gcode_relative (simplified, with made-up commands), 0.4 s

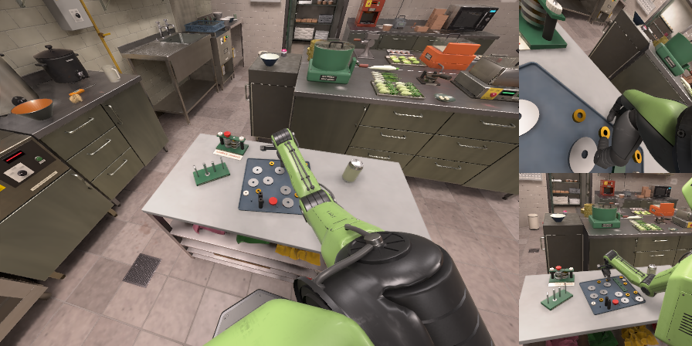R 600 -429 23, -18 -8 -98, 81 -57 -10, 19, tips 17 23 106, 17 71 108, 6 44 74, -10 40 66. Head -28 49. Camera 119 -37 633, 58 -31 -75, -48 -88 0

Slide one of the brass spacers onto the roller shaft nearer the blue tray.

G91 G1 X-0.9 Y-0.7 Z-4.7 A-1.1 B0.7 C2.7 S19.7
